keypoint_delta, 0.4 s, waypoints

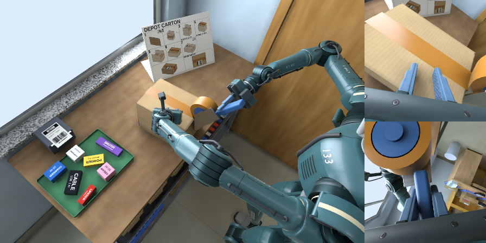R 217 720 550, -70 41 -59, 70 59 -41, 23. L 28 827 621, 20 63 75, 98 -11 -17, 30. Base. Camera 1038, 7 82 57, 100 -9 0

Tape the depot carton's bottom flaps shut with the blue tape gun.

R515486491516516492485488510 L500503500498501500507501498 B500500500
